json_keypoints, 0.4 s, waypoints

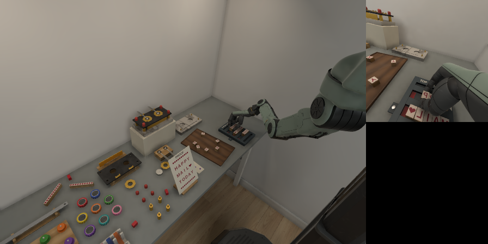R 608 -324 43, -4 41 -91, 100 8 -1, 8, tips 20 37 148, 21 75 150, 8 54 76, -13 52 67. Base. Camera 3 678 931, 59 -52 -62, -62 -78 5
{"arm": {"points": [613.2, -372.6, 152.6, 594.1, -325.0, 43.2, 622.2, -322.7, 42.9], "thumb": [19.5, 37.2, 147.8], "index": [21.3, 74.9, 150.2], "middle": [8.0, 54.2, 76.0], "ring": [-13.5, 52.1, 67.4]}, "base": [0.0, 0.0, 0.000]}

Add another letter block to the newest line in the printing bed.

{"arm": {"points": [612.8, -372.2, 150.8, 593.2, -325.1, 41.1, 623.1, -322.6, 41.0], "thumb": [19.5, 35.9, 148.0], "index": [21.4, 75.9, 150.2], "middle": [8.0, 53.4, 76.5], "ring": [-13.5, 52.2, 67.4]}}
